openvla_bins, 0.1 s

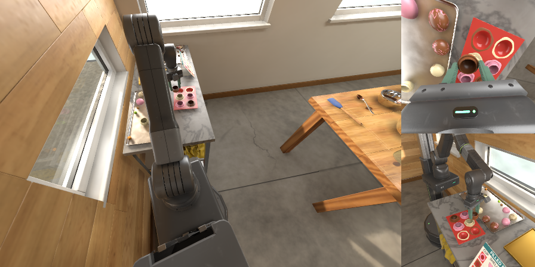R -169 -307 934, 0 57 82, 86 -42 29, 50. Base. Camera 692, 0 -56 -83

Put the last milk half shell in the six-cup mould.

131 120 138 128 128 128 108 128 128 128
